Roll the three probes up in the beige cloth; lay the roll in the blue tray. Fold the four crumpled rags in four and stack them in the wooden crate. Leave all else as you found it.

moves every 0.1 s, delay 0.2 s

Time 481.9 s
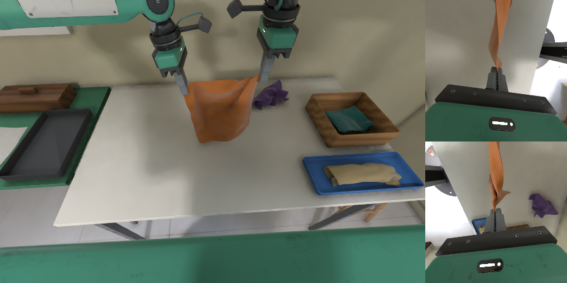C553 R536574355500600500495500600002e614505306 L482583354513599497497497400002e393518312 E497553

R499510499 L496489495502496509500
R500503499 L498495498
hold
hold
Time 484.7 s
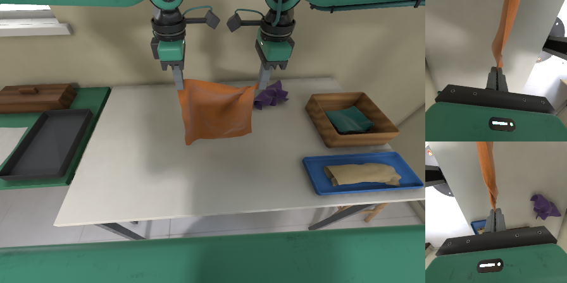C553 R536578355500600500496500600002e614507307 L480578352500600500504500400002e397511311 E497553

hold
hold
hold
R499508502 L497506502
R498516506e494506508 L494512506
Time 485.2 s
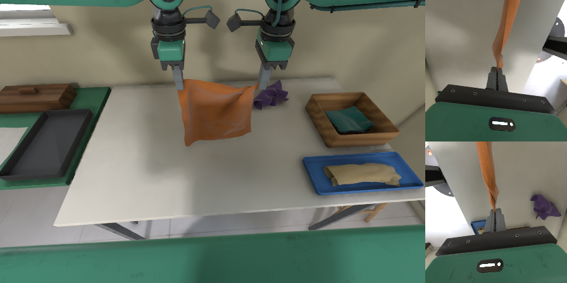C553 R536578355500600500496500600002e614507307 L480578352500600500504500400002e397511311 E497553

R497521511e492508511 L493516510
R496521514e491510513 L493516513
R496522518e489512515 L493518517
R496523521e487514516 L493520522
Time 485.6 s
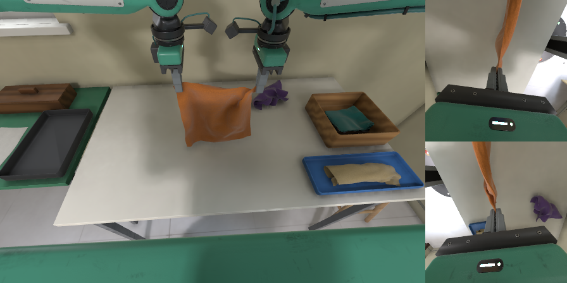C553 R535586359500600500495500600002e612510311 L478585356500600500504500400002e396515312 E497553

R495524526e485516518 L492522527
R495525529e482517519 L492524529
R495525530e481518519 L492524530501499500500
R495525530e481519518 L492524530
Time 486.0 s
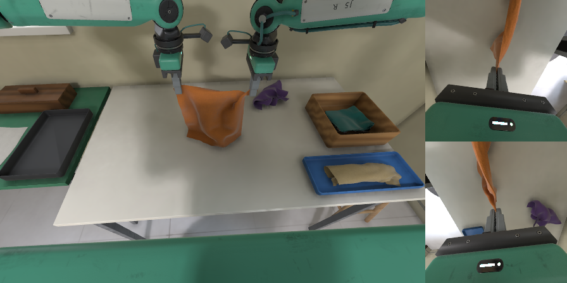C553 R533596370500600500495500600002e606516318 L475594367500600499504499400002e398522316 E497553

R495524530e481520518 L493524529
R496525529e481522517 L493525530
R497526529e480522516 L494525530
R499527529 L495526529
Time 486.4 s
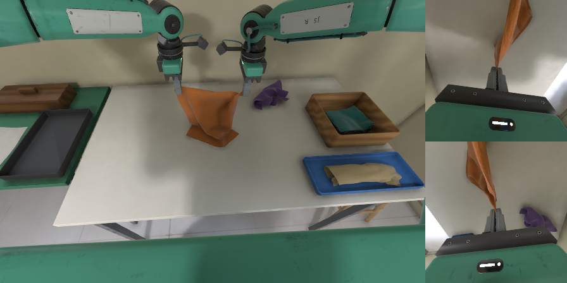C553 R531606381500600500495500600002e598524325 L473604378500600499504499400002e402529321 E497553

R499527529 L496526529e518521512
R500528529 L497526529
R500528529 L497526529
R500527529501500500500 L497526529
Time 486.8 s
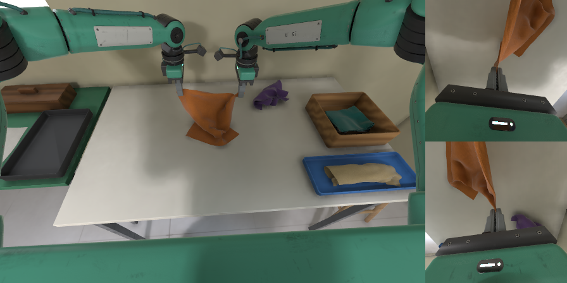C553 R529619395500600500495500600002e590534331 L472617392500600499504499400002e409538326 E497553

R500526529502500500500 L496525529503500500500
R500524528504500500500 L496524529504500500500
R500521527505500500500 L497522527505500501500e523522506
R500518526505500499500 L497519526505500501500e526519506
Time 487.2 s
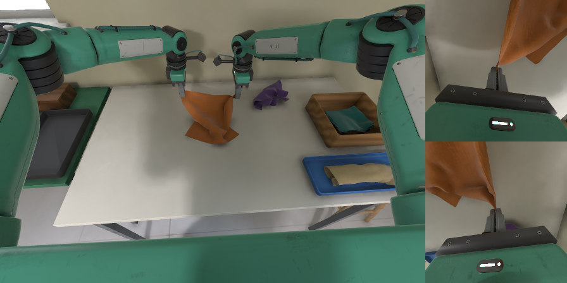C553 R529629406499600501495499600002e582545335 L472627403500600501504501400002e417549329 E497553

R501516525505501499500 L497517525505500501500
R500515524505501499500 L497516525505499500500
R500514524505500500500 L497516524505499500500
R501513522504500500500 L497515522505500501500
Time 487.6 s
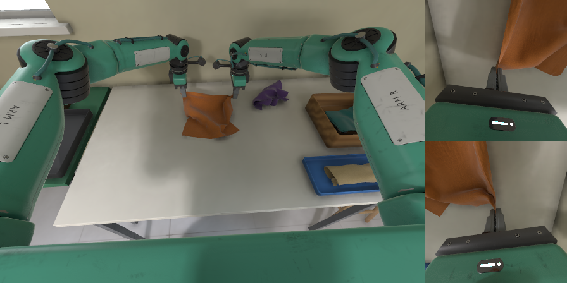C553 R528638418499600508496492600002e574554337 L471637415500600507504507400002e427557332 E497553

R501508514503500500500 L498508513
L498502504
hold
hold
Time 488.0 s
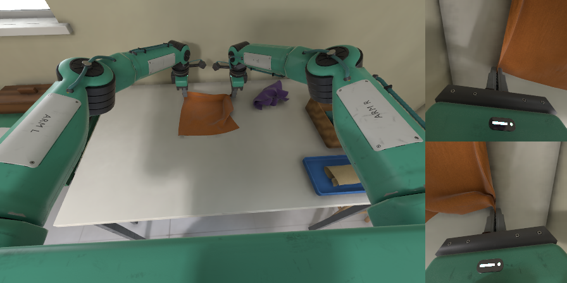C553 R528642425499599512495488599002e568560337 L471641422499599511504511401002e434563332 E497553

hold
R502499500501494498500 L499499500
R501500500501487497500 L499500500
R501500500501484497500 L499500500
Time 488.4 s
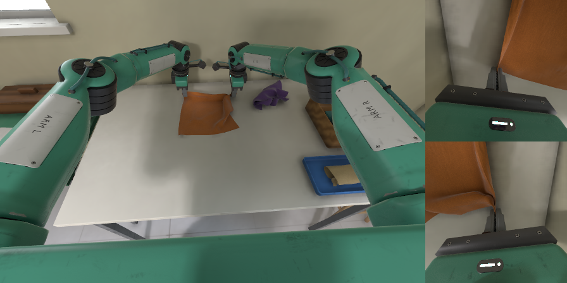C553 R528641425499599512492488599002e568560338 L471641422499599511504511401002e434563332 E497553

R501500500501483498500 L499500500
R501500500501483498500 L499500500
R501501500501483498500 L499500500
R500501500502483497500 L499500500
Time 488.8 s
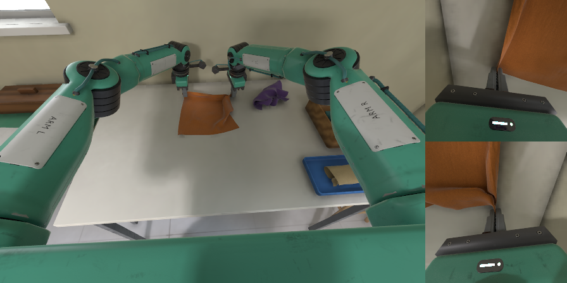C553 R528642426499599513471488595002e568561338 L471642423499599511504511401002e436565332 E497553

R500500500502483497500 L499500500
R500500500501483497500 L500501500
R501500500501484498511 L500501499501500500510
R501500500501490499500 L500500500501500500508
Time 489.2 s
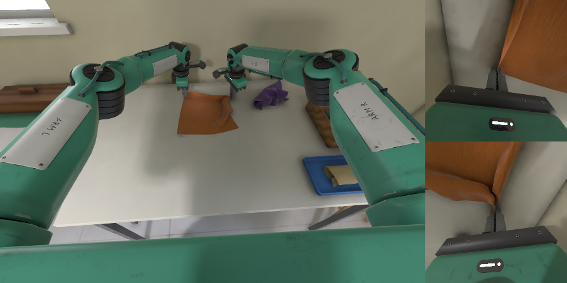C553 R528643426499599514445488583002e568562338 L471643424499599511504511401002e439566332 E497553

R501499500500497499517 L499499501501499500514
R500499499500500500500 L500500500
R500499499500500500513 L499499500500500500511
R500499499 L500499500
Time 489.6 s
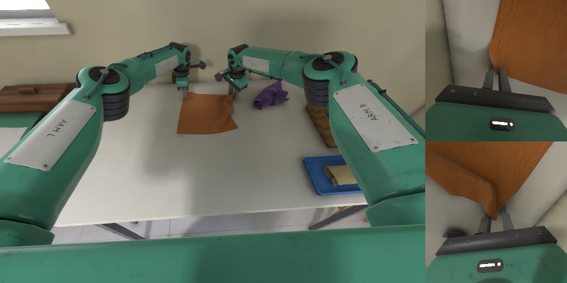C553 R528643427499599514438488578027e567563338 L471644425499599512505512401020e441568332 E497553

R500498498500500500505 L501497499500500500510
R501488497 L499488497
R501476496501500500505 L498476494500500500509
R501469495 L497469493
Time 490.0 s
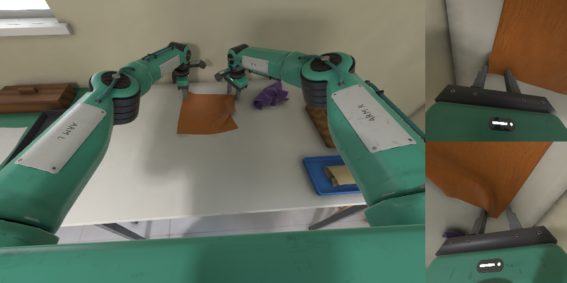C553 R528643427499599514438488578045e568562338 L471643426499599512505512401041e445569331 E497553

R501472495500500500500e501484500 L498471494
R500482497 L499482496
hold
hold
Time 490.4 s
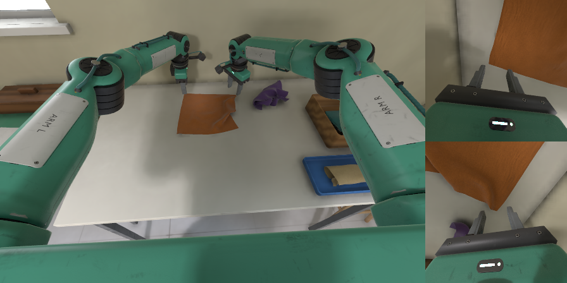C553 R529632426499599515438488578050e571553338 L470632426499599512505512401050e437561332 E497553

hold
hold
hold
R501498498 L499498496
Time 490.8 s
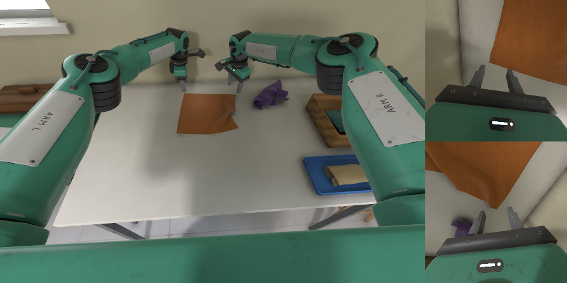C553 R528631426499599515438488578050e571553337 L470632425499599512505512401050e437560332 E497553

L499498496
hold
R500499498
hold
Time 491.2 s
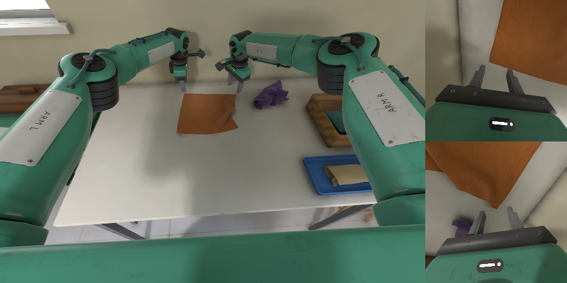C553 R529631426499599515438488578050e572553337 L470631425499599512505512401050e436560332 E497553

hold
R499499482498508500491 L502500488499501500500e495495500
R498499465497515501483 L503502479498502500503
R498499458496518501500 L503502474497502499500
R498500458496519501492 L504502475497502499500
R497501459496519501500 L504503476496502500500
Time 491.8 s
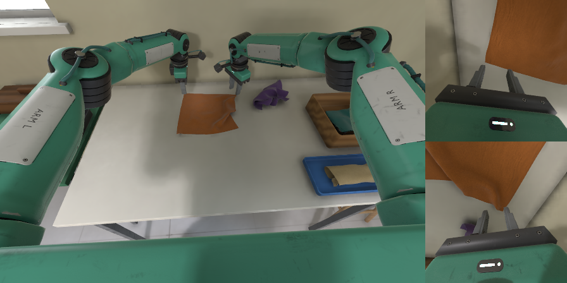C553 R528632415500599511453490588033e579547336 L471633418500600509503509400053e429556332 E497553

R497500460496519501491 L504503477496502500500
R497500459495518501500 L504502476497502500500
R497500459495518501493 L503503476497501500503e492496499
R497502462496519501500 L503504478496501500500
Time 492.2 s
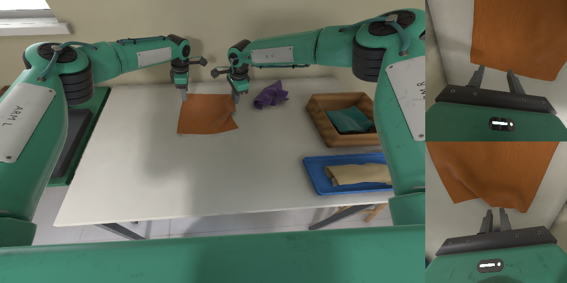C553 R527632400501600507476494597016e586541333 L473634410500600505500505400053e422554331 E497553

R498505466496518501500e505493497 L503506480496502499500
R498510473497511501500 L502510484
R498513479e507510500 L501513488
R499517484e508520502 L501515491
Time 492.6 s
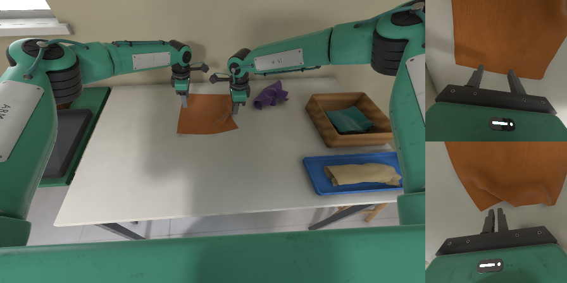C553 R526634385500600501501499600008e590537332 L474636402500600500498500400056e418553330 E497553

R501520488 L501516493
R500518492 L500516495
R500514496 L499514498
R499507493 L499508499
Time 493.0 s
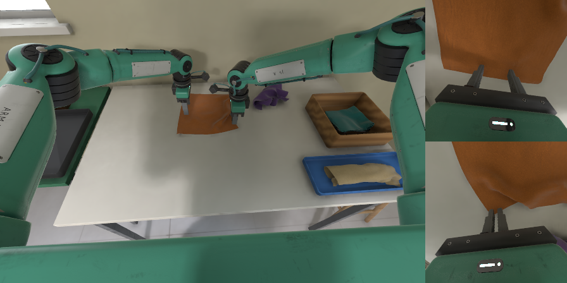C553 R525643379500600500502500600008e592543332 L474644398500600500498500400056e417556330 E497553

R500502488
R501501486 L500500499500500500497
R502501486 L500500499500500500496
R501501485
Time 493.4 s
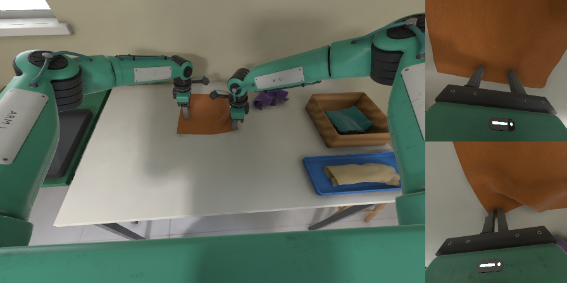C553 R525645376500600500502500600008e593543332 L474646398500600500498500400056e418558330 E497553

R501500485 L500500499501500500503
R501500485
R501501486 L500500499500500500500
R501500490
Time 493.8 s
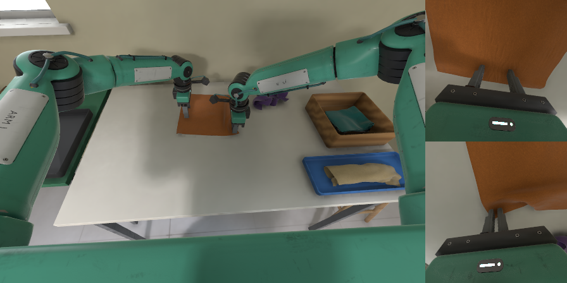C553 R526645370500600500502500600008e595541331 L474646398500600500498500400055e418558330 E497553

hold
hold
hold
hold
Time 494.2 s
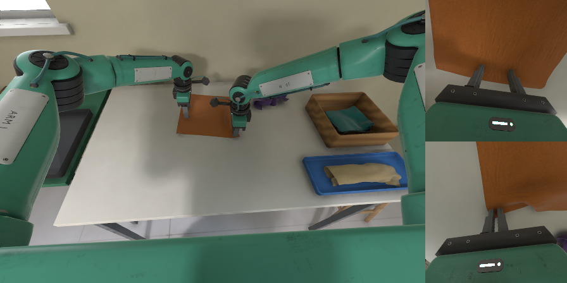C553 R526645368500600500502500600008e596541331 L474646398500600500498500400055e418558330 E497553

R499490505500500500512
R499480511500500500521
R498479517500501500500
R498486521500502500508
R497492525500503500500e487504505
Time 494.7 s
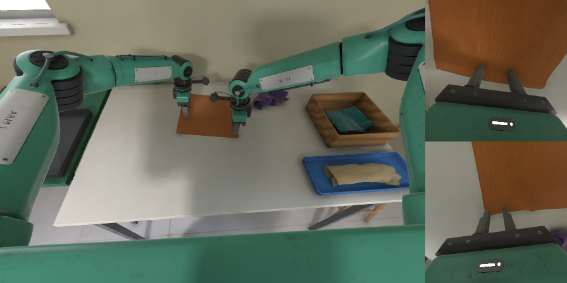C553 R526639372500600500503500600029e596539331 L474646398500600500498500400055e418558330 E497553

R497496527500503500509e485506506
R497498528500502500500
R497498528500502500509
R498498527501502500500
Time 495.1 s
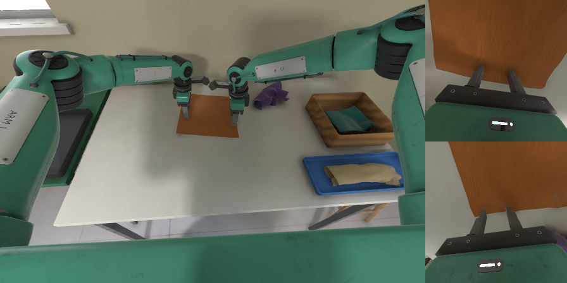C553 R524638385500600499507501600054e591541333 L474647398500600500498500400055e418558330 E497553

R497498525501502500500
R498499516
R500499506500501500500
hold
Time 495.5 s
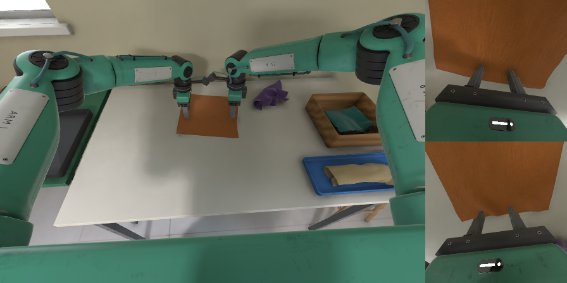C553 R524637394500600500509500600055e586545334 L474647398500600500498500400055e418558330 E497553

R500499498
hold
hold
R500499500
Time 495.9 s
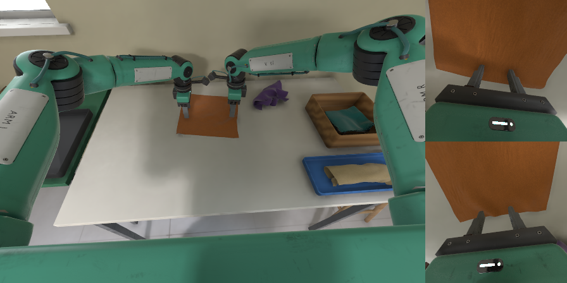C553 R524637394500600500510500600055e586545335 L474647398500600500498500400055e418558330 E497553

hold
R499500500
hold
hold
hold
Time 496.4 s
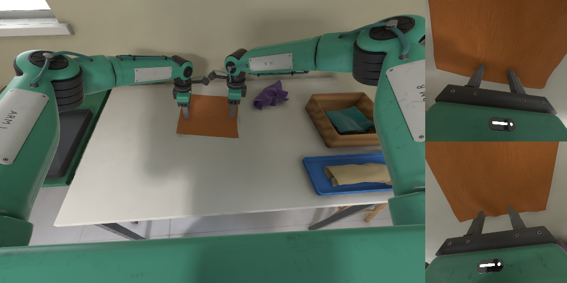C553 R524637394500600500510500600055e585545335 L474647398500600500498500400055e418558330 E497553

R501505500 L500500498500501500500
R501511501
R502515501 L500500498500502500500
R502514501
R502514500 L500502498501501500500
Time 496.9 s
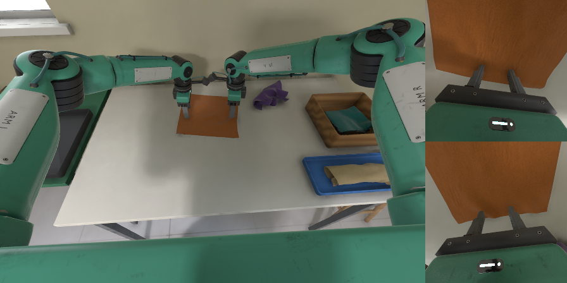C553 R524641395500600500510501600055e585548335 L474647398500600500496500400055e418558330 E497553

R500513499 L500503498
R500507500 L499503498500501500500
R500505499
hold
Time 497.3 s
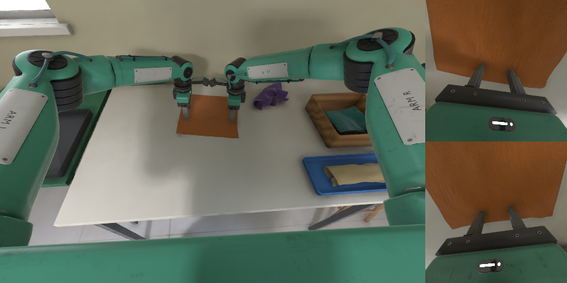C553 R524645396500600500510500600055e584551336 L474647398500600500495500400054e418558331 E497553

hold
R500505499500500500493 L500503499500500500493
hold
hold
